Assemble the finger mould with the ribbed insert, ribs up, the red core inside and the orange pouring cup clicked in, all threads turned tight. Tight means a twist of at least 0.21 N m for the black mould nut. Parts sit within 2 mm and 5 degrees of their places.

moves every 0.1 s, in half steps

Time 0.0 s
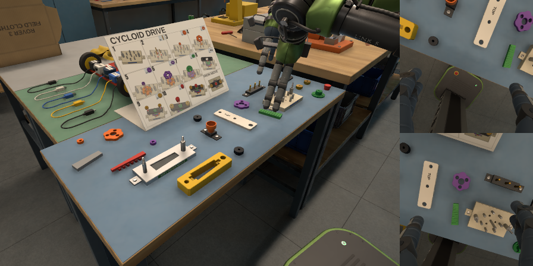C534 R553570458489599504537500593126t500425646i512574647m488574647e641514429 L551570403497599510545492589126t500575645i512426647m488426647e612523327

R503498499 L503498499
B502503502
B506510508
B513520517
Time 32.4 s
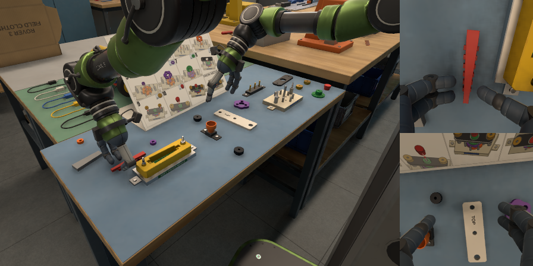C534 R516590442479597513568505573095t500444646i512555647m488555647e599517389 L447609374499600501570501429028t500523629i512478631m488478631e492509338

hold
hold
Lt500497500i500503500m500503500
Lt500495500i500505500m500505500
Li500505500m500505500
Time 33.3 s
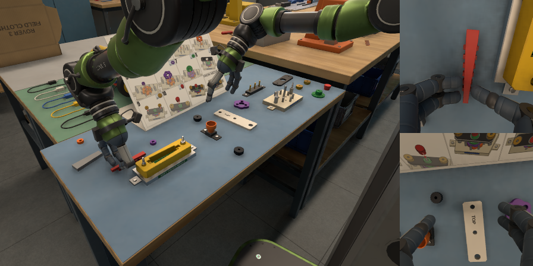C534 R516590442479597513568505573095t500444646i512555647m488555647e600517389 L447609374499600501570501429010t500514629i512487631m488487631e492509338

Lt500495500i500505500m500505500
Lt500495500i500505500m500505500
Lt500495500i500505500m500505500
Lt500501500i500500499m500505500
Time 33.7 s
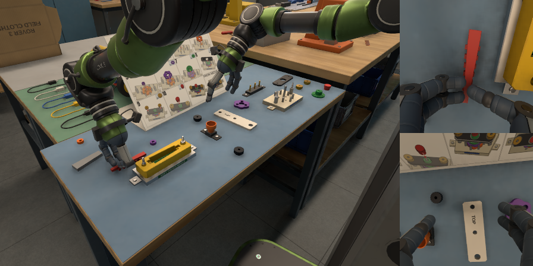C534 R516590442479597513568505573095t500444646i512555647m488555647e600517389 L447609375499600501570501429000t500509629i512491631m488491631e492509338

Lt500499499i500502499m500501499
Lt500497498i500503498m500502498
Lm500502497
Lt500495497i500504498m500504497
hold
Lt500494497i500505498
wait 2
L503498499
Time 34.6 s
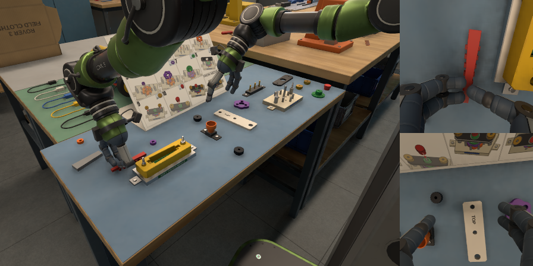C534 R516590442479597513568505573095t500444646i512555647m488555647e600517389 L447609374499600501570501429000t500509629i512491631m488492631e492509338

L503494499
L503490499
L501486498
L501486498
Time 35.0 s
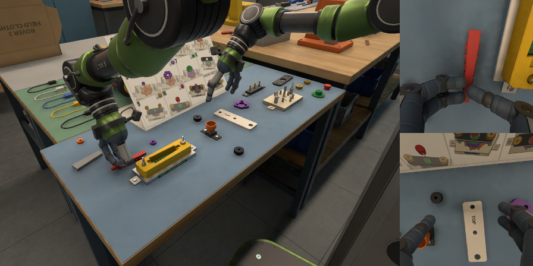C534 R516590442479597513568505573095t500444646i512555647m488555647e600517389 L447608374499600501570501429000t500509629i512491631m488492631e493509338

L501490498
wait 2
L503498499
hold
Rt500503500i500497500m500497500 L503496499
Rt500511500i500489500m500489500 L503486499
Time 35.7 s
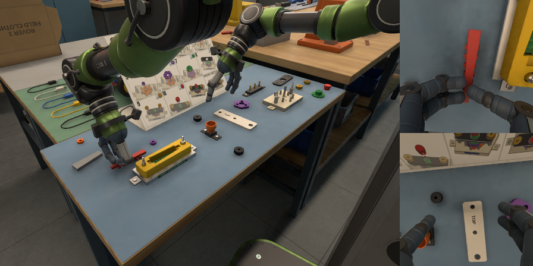C534 R516590442479597513568505573094t500444646i512555647m488555647e600517389 L448607374499600501570501429000t500509629i512491631m488492631e493510337

Rt500512499i500488499m500488499 L503472499500504500500
Rt500511495i500488495m500488495 L505454498503522506500
Rt500512488i500488488m500488488 L510444498507544513500
Rt500508496i500497500m500497500 L514442499509564518500i500505496m500504498
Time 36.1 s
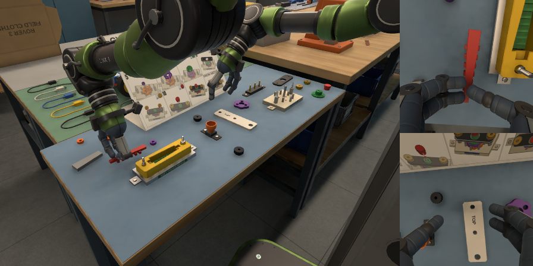C534 R516590442479597513568505573062t500459641i512539641m488539642e600517389 L448601375497600502563504422000t500509629i512491631m488492631e499512333

Rt500516496i500489498m500489498 L516448499508578520500
Rt500503496i500497496m500497496 L520456501505584521500
Rt500512495i500489495m500489495 L521462502501584519500
Rt500520490i500483494m500483494 L523466503500584521500
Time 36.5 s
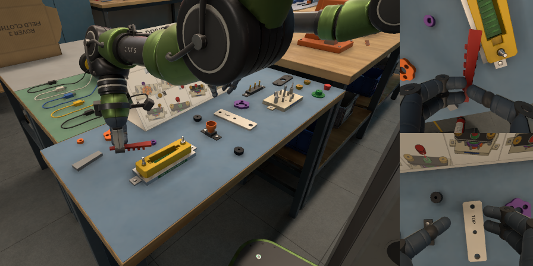C534 R516590442479597513568505573044t500470635i512531637m488531637e600517389 L450593375489599510522512403000t500509629i512492630m488492630e510517325

Rt500496500i500504500m500504500 L527470505498584521500
Rt500492497i500504494m500504494 L531474505498584521500
Rt500484501i500511497m500511497 L533476506497584523500
L535480507493584521500
